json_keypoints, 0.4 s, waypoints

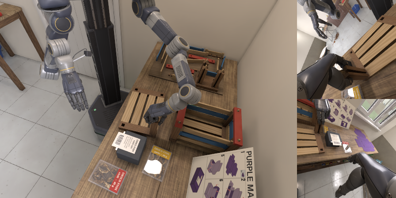R 357 -236 193, 0 0 -100, 100 0 0, 96, tips 15 -12 123, 21 106 124, 4 106 125, -13 107 122, -28 104 102. L 589 34 135, 19 -16 -97, 66 75 0, 29, tips 16 -24 124, 24 -68 125, 6 -68 125, -10 -43 56, -22 -42 51. Base. Camera 918 -219 826, -53 33 -78, 46 89 6
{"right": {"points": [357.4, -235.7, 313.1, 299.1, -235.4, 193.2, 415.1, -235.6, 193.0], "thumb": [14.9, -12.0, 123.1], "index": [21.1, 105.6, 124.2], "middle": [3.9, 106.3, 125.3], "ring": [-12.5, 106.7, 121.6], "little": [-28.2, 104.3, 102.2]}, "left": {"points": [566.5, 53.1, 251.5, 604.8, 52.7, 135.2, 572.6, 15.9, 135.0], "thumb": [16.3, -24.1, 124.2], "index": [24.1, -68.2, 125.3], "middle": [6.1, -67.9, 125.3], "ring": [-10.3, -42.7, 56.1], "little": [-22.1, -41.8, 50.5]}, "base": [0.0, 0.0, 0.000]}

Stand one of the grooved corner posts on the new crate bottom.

{"right": {"points": [357.4, -235.5, 313.1, 299.3, -235.3, 193.2, 415.3, -235.6, 193.0]}, "left": {"points": [566.8, 53.2, 251.0, 608.1, 56.3, 134.6, 569.7, 12.5, 134.4], "thumb": [16.3, -18.3, 124.3], "index": [24.5, -73.6, 125.5], "middle": [6.3, -73.2, 125.4], "ring": [-10.4, -42.9, 56.1], "little": [-21.7, -41.9, 50.3]}, "base": [0.0, -0.1, 0.000]}
